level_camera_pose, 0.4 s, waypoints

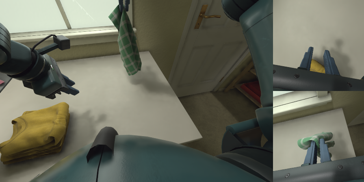R -47 85 499, -11 85 52, 97 -1 23, 9. L -216 255 241, 8 91 40, 56 29 -78, 28. Base. Head -14 48. Camera 1224, 0 75 66, 100 0 0
R488521375489585552597499523009 L446564310508591540556529422028 B500500500 E500500

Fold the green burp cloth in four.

R476524382488583554597499523006
